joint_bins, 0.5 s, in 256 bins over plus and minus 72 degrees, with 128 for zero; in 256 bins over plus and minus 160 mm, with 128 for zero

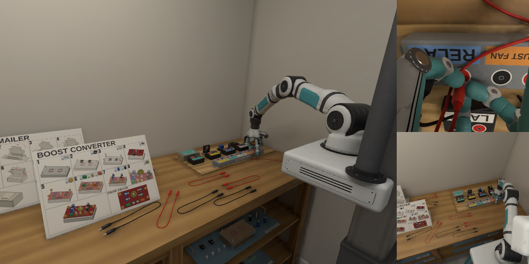R joints 26 70 56 -5 52 -58, 691 -324 51, 1 -8 -100, 82 58 -3, 7, tips 0 -11 131, 100 -33 139, 6 8 130, -8 12 132, -100 -33 139. Torso joints 814. Base. Camera -198 864 570, 76 -59 -28, -60 -80 4

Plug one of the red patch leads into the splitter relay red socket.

128 130 127 128 128 128 0 128 128 128 125 130 130 128 128 128 129 128 128 133 129 131 128 128 128 128
